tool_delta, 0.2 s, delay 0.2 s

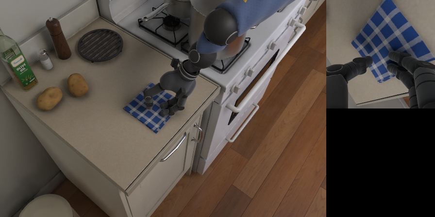R -18 824 564, -47 88 -5, 87 47 11, 32, tips 0 -28 176, 15 26 178, -15 26 178. Camera 1768, 0 83 56, 100 0 0

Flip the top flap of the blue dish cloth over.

R515529458500500501502t500500500i500501500m500502500
